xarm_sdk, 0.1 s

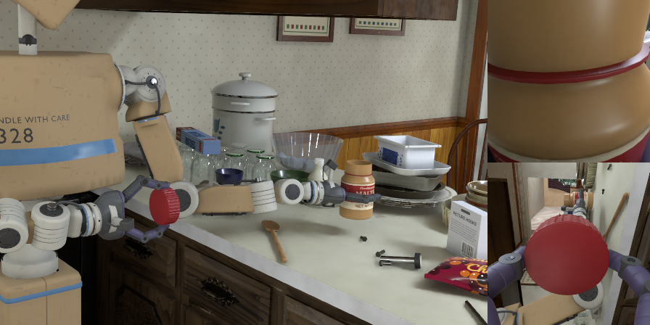R 370 128 167, 0 100 0, 0 0 -100, 64, tips 0 -42 145, 0 39 146. L 364 776 108, 37 93 -6, 93 -37 -1, 39, tips 0 33 142, 0 -23 142. Camera 1432 -561 527, -75 63 -21, 64 77 4
right.set_servo_cartesian([369.8, 127.8, 167.3, -89.9, 0.0, 0.1])
right.set_gripper_position(435)
right.move_thumb(0.0, -42.3, 145.5)
right.move_index(0.0, 38.8, 146.2)
left.set_servo_cartesian([364.5, 775.7, 107.6, -174.5, -86.7, 62.8])
left.set_gripper_position(265)
left.move_thumb(0.0, 32.6, 142.2)
left.move_index(0.0, -23.4, 142.3)

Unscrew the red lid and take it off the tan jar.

right.set_servo_cartesian([369.6, 128.1, 167.3, -89.9, -0.1, 0.1])
right.set_gripper_position(334)
right.move_thumb(0.0, 0.0, 131.1)
right.move_index(0.0, -22.0, 114.2)
left.set_servo_cartesian([354.3, 824.4, 107.0, -169.0, -86.0, 65.8])
left.set_gripper_position(168)
left.move_thumb(0.0, -1.9, 129.0)
left.move_index(0.0, 17.8, 126.1)
